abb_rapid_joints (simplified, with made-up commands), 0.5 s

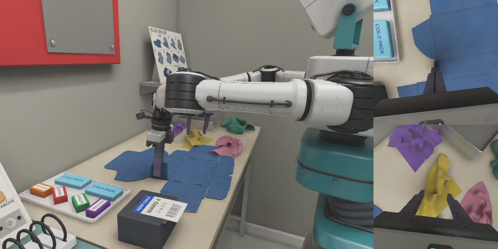R joints 91 26 -103 63 -106 77 -92, 653 -275 60, 26 -28 -93, -73 -68 0, 75. L joints 91 24 -105 72 -88 74 -115, 571 151 28, 7 2 -100, 28 -96 0, 2. Torso joints 379. Base. Camera 74 784 429, 50 -83 -27, -85 -52 3
T_ROB_R: MoveAbsJ [91.0,26.2,-103.3,62.9,-105.8,77.1,-92.3], v10, fine, tool0;
T_ROB_R: g_MoveTo 75.0;
T_ROB_L: MoveAbsJ [91.2,23.9,-105.3,72.2,-88.0,74.3,-115.5], v10, fine, tool0;
T_ROB_L: g_MoveTo 2.2;
Set_torso [379.3];
Set_base [0.0,0.0,0.0];

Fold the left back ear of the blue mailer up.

T_ROB_R: MoveAbsJ [89.0,26.2,-104.1,65.0,-107.3,75.7,-89.1], v60, fine, tool0;
T_ROB_L: MoveAbsJ [91.0,23.7,-105.5,72.0,-88.0,74.3,-115.7], v10, fine, tool0;
T_ROB_L: g_MoveTo 0.0;
